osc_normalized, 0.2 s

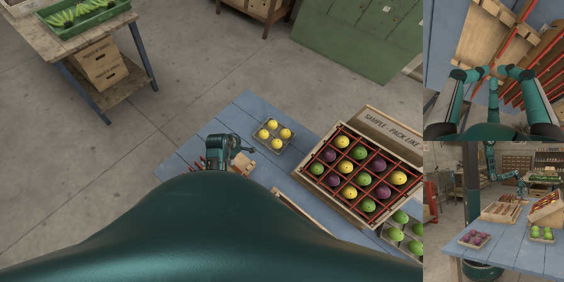R 427 -75 83, 0 0 -100, -71 70 0, 18, tips 0 -17 153, 15 9 153, -15 9 152. Base. Camera 94 -1 868, 47 -1 -88, -1 -100 0

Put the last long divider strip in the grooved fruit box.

[0.001, 0.014, -0.082, 0.000, 0.000, 0.000, 0.67, 0.000, -0.019, 0.000, 0.022, 0.016, 0.004, -0.020, 0.012, 0.000, 0.000, 0.000, 0.000]
